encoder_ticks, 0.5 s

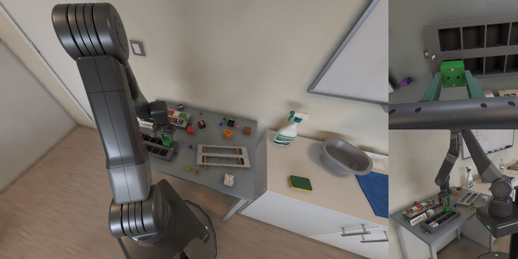R joints 34 41 108 0 31 27, 344 -273 80, 0 0 -100, 88 48 0, 41. Torso joints 480. Base. Head -43 50. Camera -113 -54 737, 47 -44 -76, -69 -73 0
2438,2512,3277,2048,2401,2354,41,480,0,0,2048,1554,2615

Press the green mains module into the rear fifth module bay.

2438,2529,3280,2048,2382,2354,30,480,0,0,2048,1555,2615
